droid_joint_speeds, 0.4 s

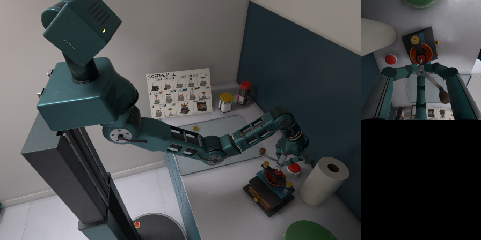R joints 5 51 77 -13 -91 -163, 657 -68 262, 0 2 -100, -90 44 1, 18, tips 0 -17 151, 15 9 151, -15 9 151. Torso joints 810. Base. Camera 180 -501 991, 11 72 -68, 98 -19 -4

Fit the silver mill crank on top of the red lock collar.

[0.02, -0.08, -0.09, 0.06, 0.12, 0.03, 0.98, 0.000, 0.000, 0.000, 0.000, 0.000, 0.000, 0.000, 0.000, 0.000, 0.000, 0.000, 0.000, 0.000]
